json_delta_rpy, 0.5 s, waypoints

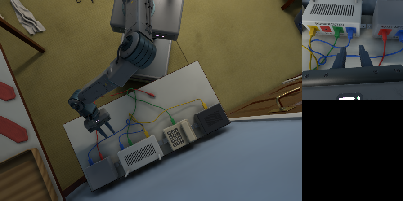R 699 -39 944, 57 53 -63, 69 -72 2, 29. Camera 629 155 1938, -12 -2 -99, -15 99 0

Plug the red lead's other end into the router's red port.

{"arm": {"position": {"x": -166.7, "y": 105.6, "z": -11.2}, "rotation": {"roll": 2.0, "pitch": -1.5, "yaw": 16.9}, "grip": 0.30}}
